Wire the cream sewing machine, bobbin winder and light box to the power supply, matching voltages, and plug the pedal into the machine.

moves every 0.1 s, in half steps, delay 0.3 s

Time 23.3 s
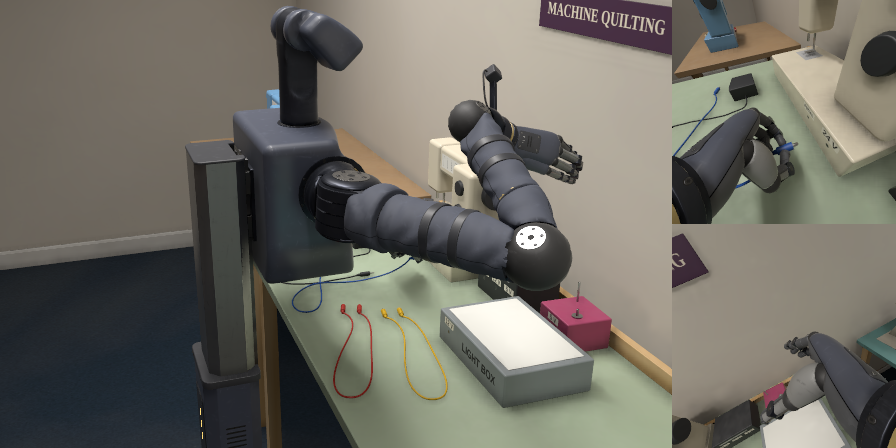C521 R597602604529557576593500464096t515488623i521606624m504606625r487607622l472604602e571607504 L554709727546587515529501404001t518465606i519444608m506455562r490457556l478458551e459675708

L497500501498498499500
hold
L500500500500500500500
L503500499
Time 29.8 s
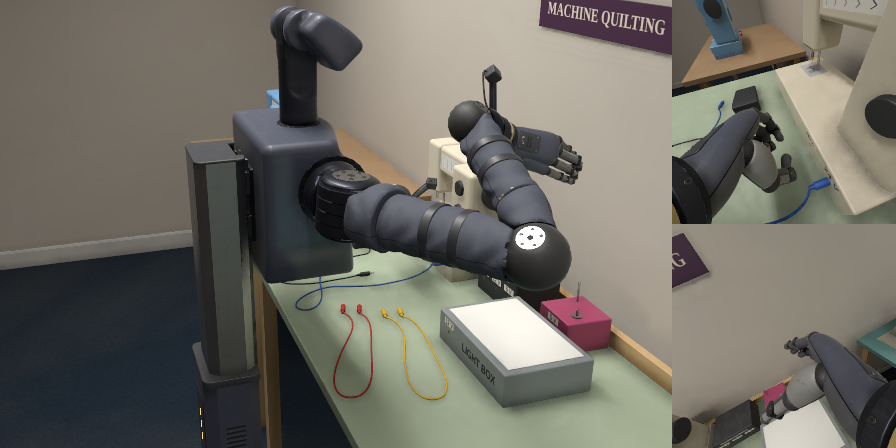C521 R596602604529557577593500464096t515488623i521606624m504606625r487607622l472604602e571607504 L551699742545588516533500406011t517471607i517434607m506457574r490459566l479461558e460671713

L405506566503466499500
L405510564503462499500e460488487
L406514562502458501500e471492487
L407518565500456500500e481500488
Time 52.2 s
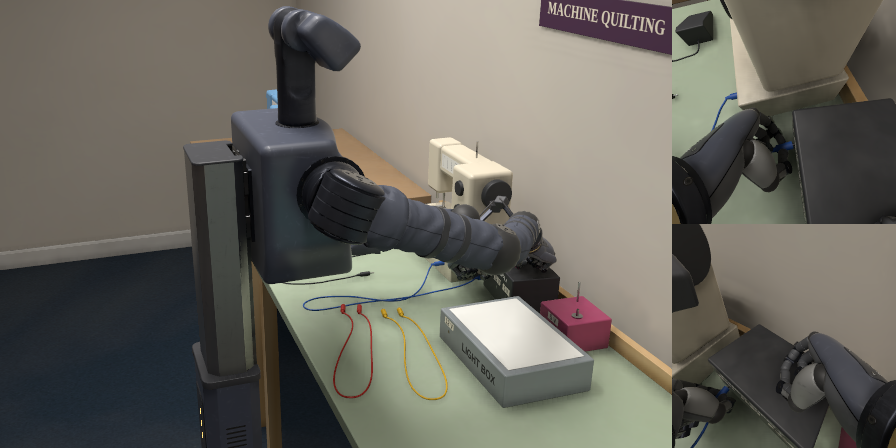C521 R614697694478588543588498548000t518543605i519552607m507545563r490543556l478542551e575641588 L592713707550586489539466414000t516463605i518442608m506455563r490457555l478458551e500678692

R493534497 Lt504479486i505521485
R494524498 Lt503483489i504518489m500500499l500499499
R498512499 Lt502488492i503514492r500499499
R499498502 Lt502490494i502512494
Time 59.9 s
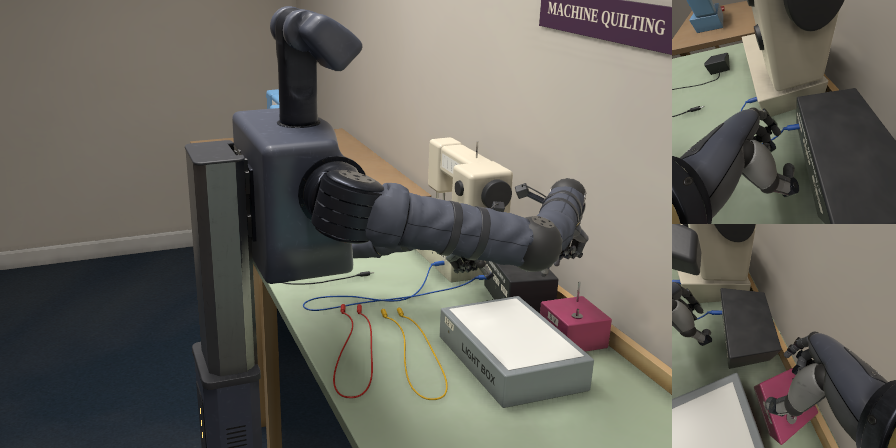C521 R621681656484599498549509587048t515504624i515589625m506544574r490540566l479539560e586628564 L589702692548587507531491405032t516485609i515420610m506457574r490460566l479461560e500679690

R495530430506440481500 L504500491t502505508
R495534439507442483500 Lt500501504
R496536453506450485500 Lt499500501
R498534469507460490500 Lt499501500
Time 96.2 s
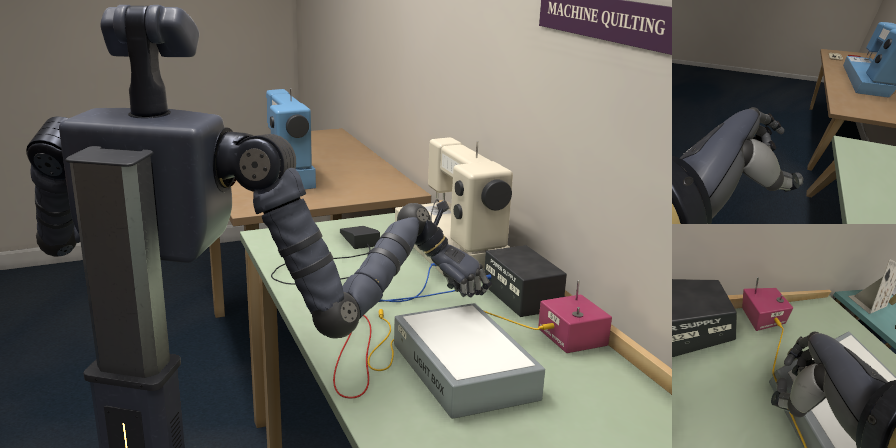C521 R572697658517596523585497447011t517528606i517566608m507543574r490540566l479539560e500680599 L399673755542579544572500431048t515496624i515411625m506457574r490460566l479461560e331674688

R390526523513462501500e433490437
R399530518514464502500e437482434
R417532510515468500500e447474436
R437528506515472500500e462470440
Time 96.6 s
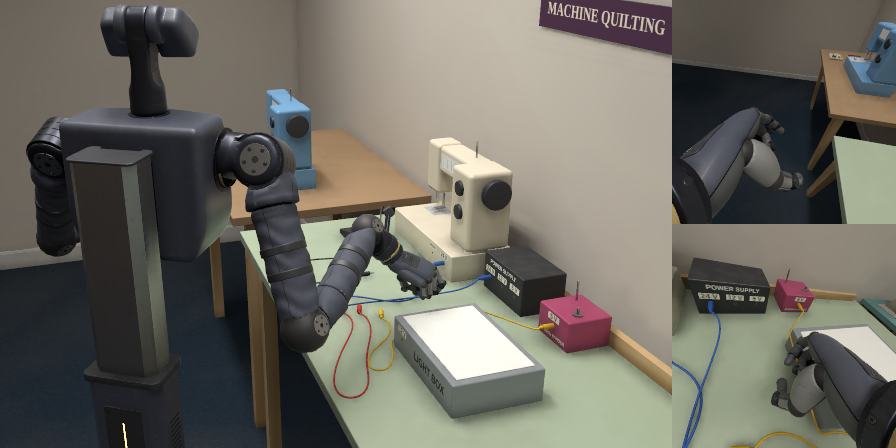C521 R543702665511594534597498475011t517528606i517566608m507543574r490540566l479539560e482680583 L398673755543579544572500431048t515496624i515411625m506457574r490460566l479461560e331674688

R455524503513478501500e488466447
R470520500510484502500e498470458
R486512498506490502500
hold
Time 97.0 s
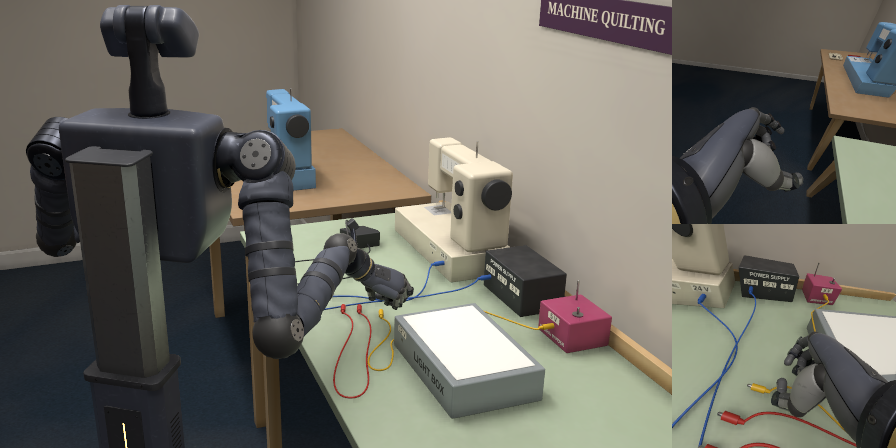C521 R528708667503589545600499496011t517528606i517566608m507543574r490540566l479539560e474674571 L398673755543579544572500431048t515496624i515411625m506457574r490460566l479461560e331674688

R500500500
hold
R499502502
R500512511
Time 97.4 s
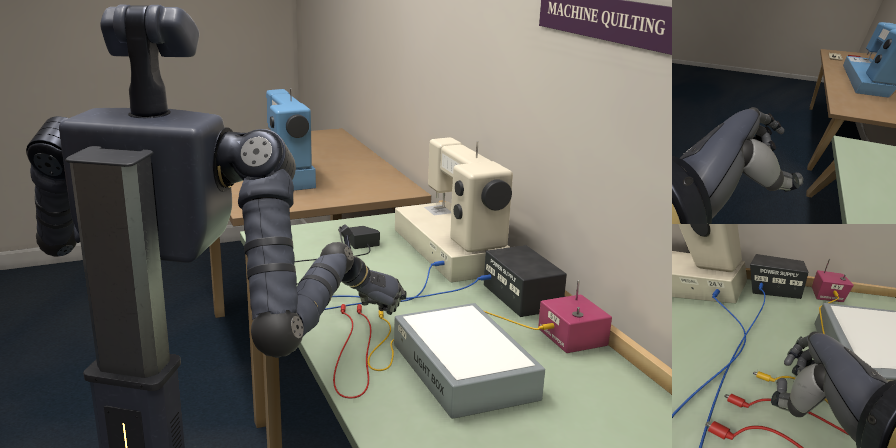C521 R526710667500588547600500500011t517528606i517566608m507543574r490540566l479539560e474672568 L398673755543579544572500431048t515496624i515411625m506457574r490460566l479461560e331674688

R501522524
R501528533
R500530535
R501530524
R502528512
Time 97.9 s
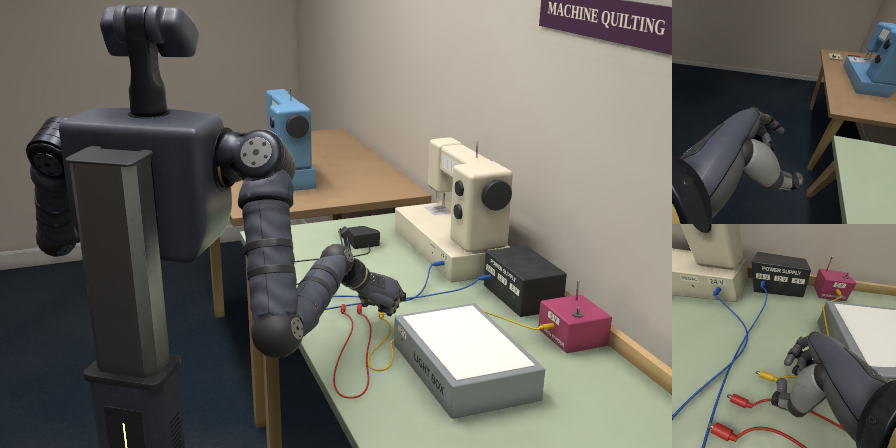C521 R526712670500588547600500500011t517528606i517566608m507543574r490540566l479539560e474674571 L398673755543579544572500431048t515496624i515411625m506457574r490460566l479461560e331674688

R503524503e507502503
R504520502e516498498
R504516502e512498498
R504512502e504500502
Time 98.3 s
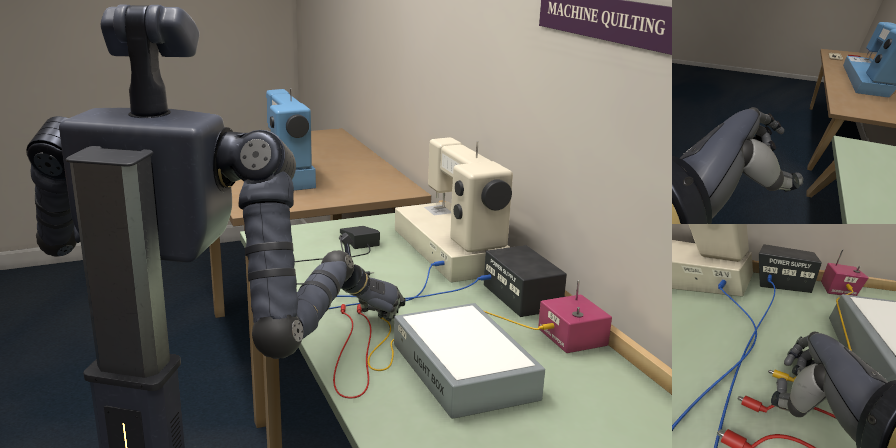C521 R526719675500588547600500500011t517528606i517566608m507543574r490540566l479539560e473678576 L398673755543579544572500431048t515496624i515411625m506457574r490460566l479461560e331674688

R502508501e502500501
hold
hold
Rt500504500i500496500
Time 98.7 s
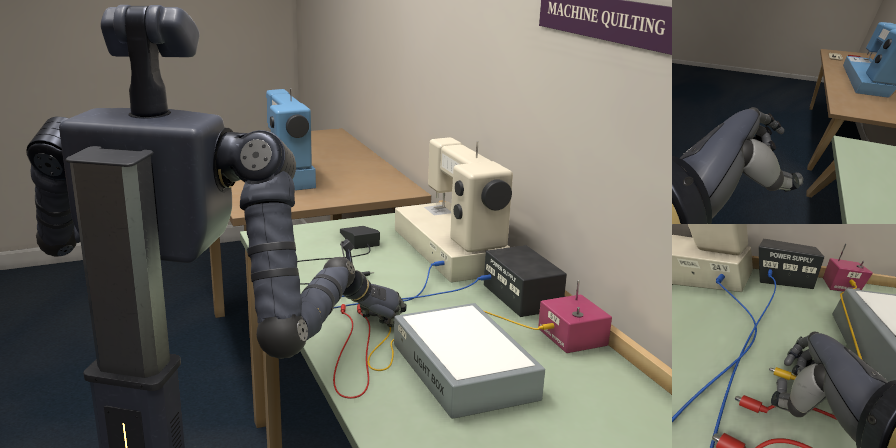C521 R527722675500588547600500500011t517528606i517566608m507543574r490540566l479539560e475678576 L399673755543579544572500431048t515496624i515411625m506457574r490460566l479461560e331674688

Rt500505500i500495500
hold
Ri501495500
Ri500495500
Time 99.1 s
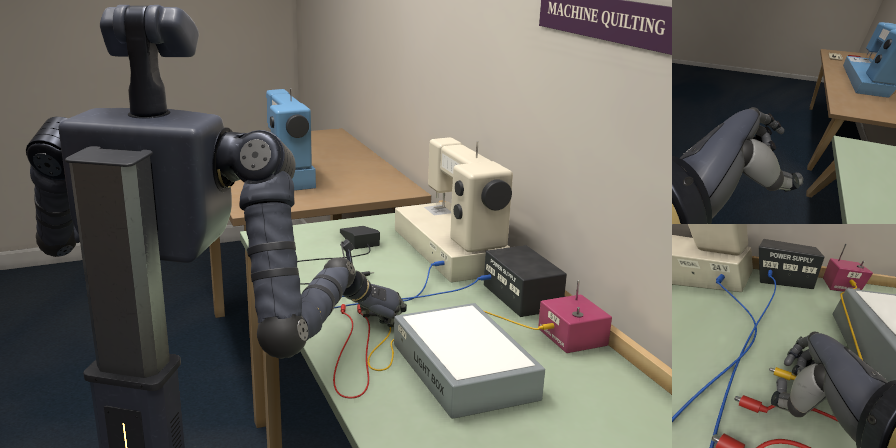C521 R527722675500588547600500500011t518528606i518565608m507543574r490540566l479539560e476678576 L398673755543579544572500431048t515496624i515411625m506457574r490460566l479461560e331674688

Rt499502500
Rt499503500i500496500
Rt499499500i500500501
Rt500507497i501494497m500500499r500500499l500500499
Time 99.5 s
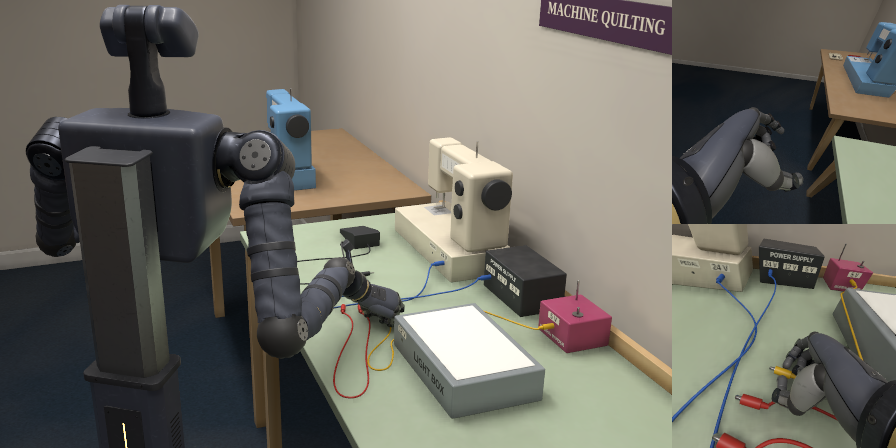C521 R527722675500588547600500500004t518532606i518559607m507543574r490540566l479539560e476678576 L398673755543579544572500431048t515496624i515411625m506457574r490460566l479461560e331674688

Rt501514493i503487492m500500497r500500497l501500497
Rt502520490i504483489
Rm500500497r500500497
Rt502518490m500500497r500500497l501500497
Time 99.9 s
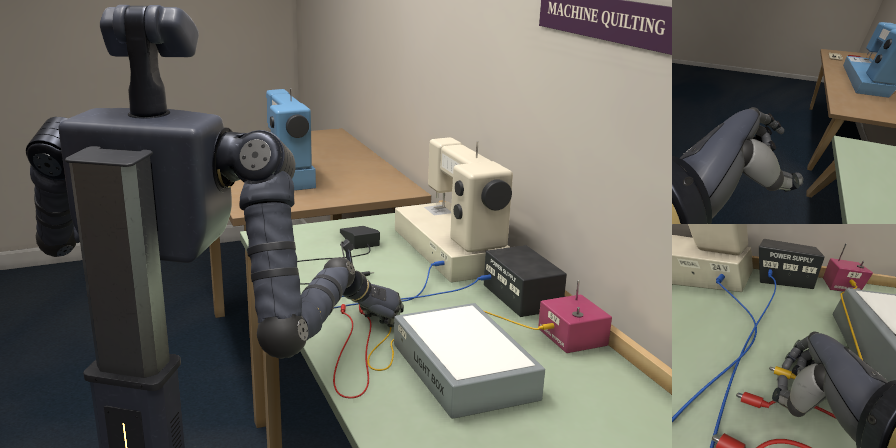C521 R527722675500588547600500500002t518533606i519557608m507543574r490540566l479539560e476678576 L398673755543579544572500431048t515496624i515411625m506457574r490460566l479461560e331674688

Ri504483489m500500497
Rt502518489m500500497r500500497
Rm500500497r500500497l500500498
hold
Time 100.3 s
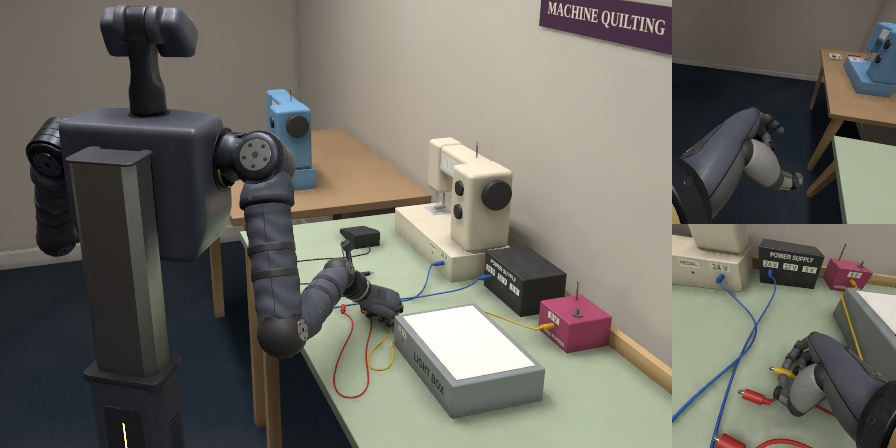C521 R527722675500588547600500500000t518535606i519556607m507543570r490540562l479539556e475678576 L398673755543579544572500431048t515496624i515411625m506457574r490460566l479461560e331674688

Rt502519489m500500497r500501498l500501498
hold
hold
R501490498i504482488m500501498r499501499l500501499
R503474499
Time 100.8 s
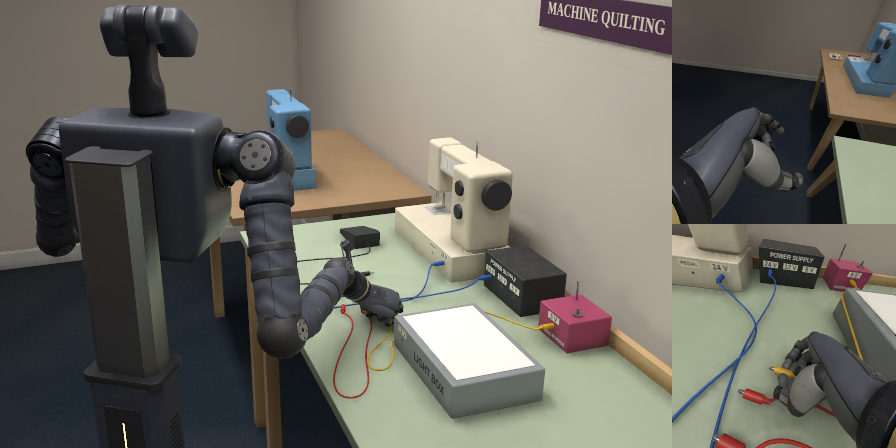C521 R527722675500588547600500500000t518535606i519556607m507543565r490540558l479540553e475678576 L398673755543579544572500431048t515496624i515411625m506457574r490460566l479461560e331674688

R506460501500504500500t502517490i504483489m500501499r500501499
R514454502502512501500t501512494i503487493m500501499r500501498l500501499
R535452504502526501500t501508496i502491495
R559450505500540500500r500501499e506532561
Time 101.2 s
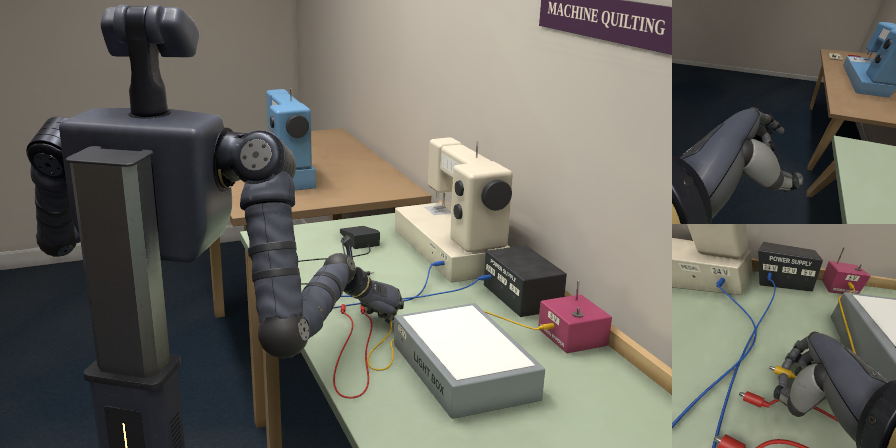C521 R528719675500588547600500499000t518535606i519556608m507544563r490541557l479541552e476677576 L399673755543579544572500431048t515496624i515411625m506457574r490460566l479461560e331674688

R582456507501550498500t501510495i502490494r500501500e518536586
R599466507501556498500t501509496i502491495e527534601
R606476506499558497500t501511495i502489494e536526609
R609484505499556497500t501513493i502487492m500500501e544514610
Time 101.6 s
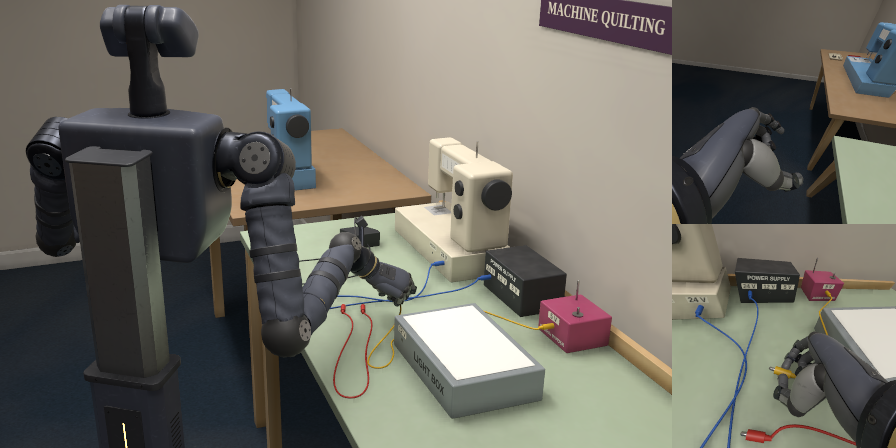C521 R538708676511588546597500477001t518535606i519556608m507545562r490542556l478542551e477681584 L398673755543579544572500431048t515496624i515411625m506457574r490460566l479461560e331674688

R609494505499556497500t502515491i501486491e549504610
R610500503496558498500t503517490i500485490e553492610
R604510501498556499500t504519488i502483488e554482603
R593518501500552500500e551474594
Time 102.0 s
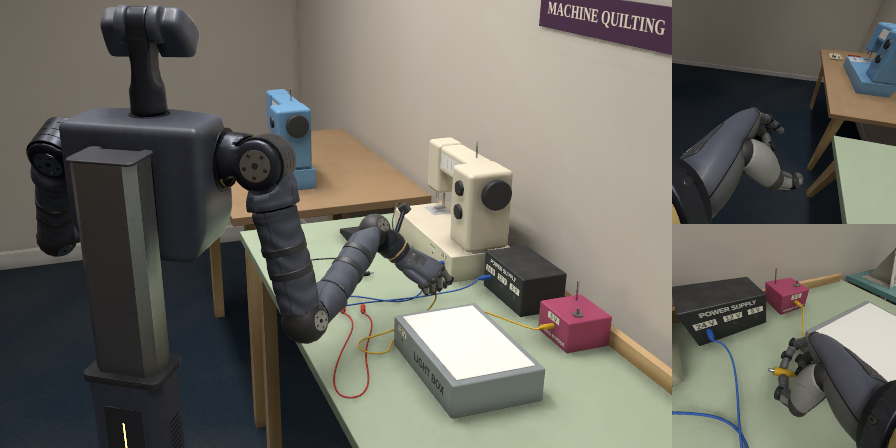C521 R562704677530588538579500439001t517535607i522555608m507545562r490543556l478542551e484687606 L398673755543579544572500431048t515496624i515411625m506457574r490460566l479461560e331674688

R575526497500546500500e545474578
R556528496500538500500
R536526496502528501500
R523518497502518501500
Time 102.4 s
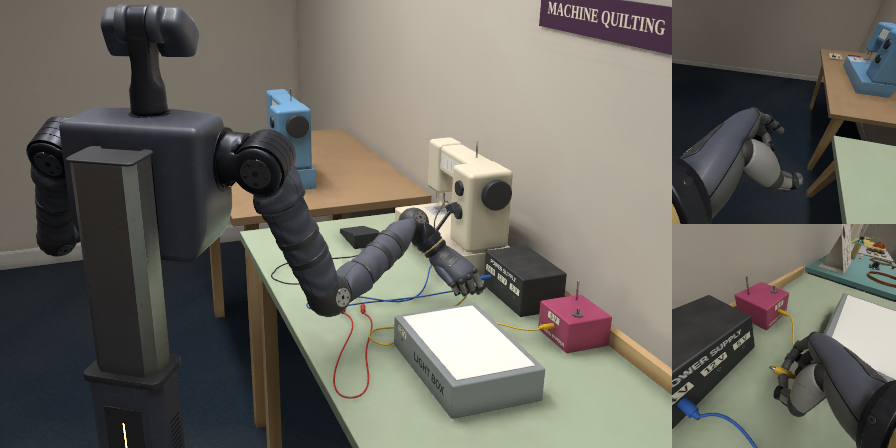C521 R584706676542588522548499412000t518535606i519555608m507545563r490543556l478542551e496684628 L399673755543579544572500431048t515496624i515411625m506457574r490460566l479461560e331674688

R510512498500510500500t502517490i503484490
Rt501513493i502488493m500500499r499501499
Rt501509496i501492496l500500499
Ri501491495
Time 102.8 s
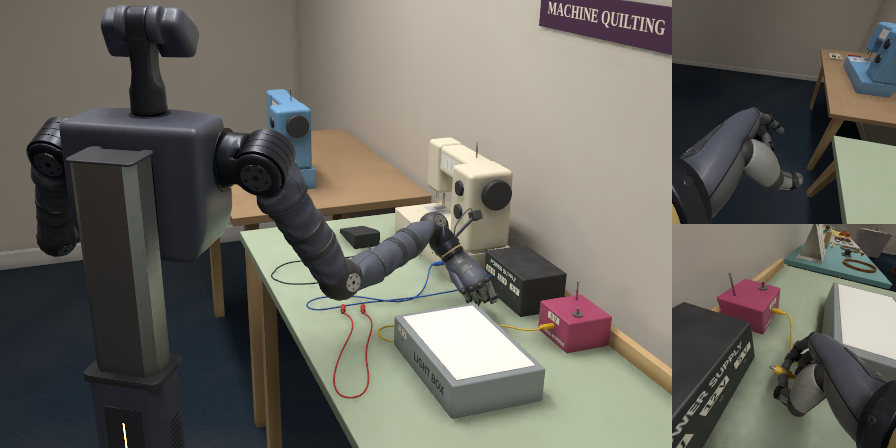C521 R591712675545588515530500405000t518535606i519555608m507545563r490543556l478542551e502679639 L399673755543579544572500431048t515496624i515411625m506457574r490460566l479461560e331674688

hold
Rl500500501
R503500499
R512502503500500504500
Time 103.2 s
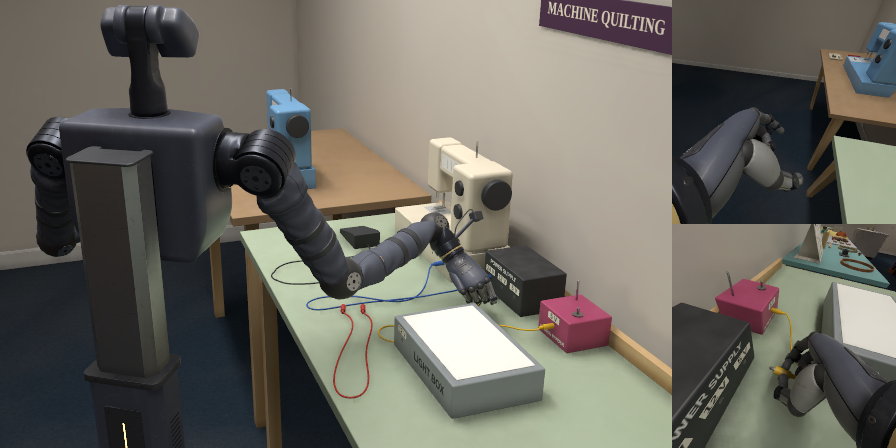C521 R591712675545588514530500405001t518535606i519556608m507545562r489544555l478542550e502679639 L398673755543579544572500431048t515496624i515411625m506457574r490460566l479461560e331674688

R525504508499500508500
R533506510496500509500
R535506510497502507500
R528504510499502506500
R521504507499500506500
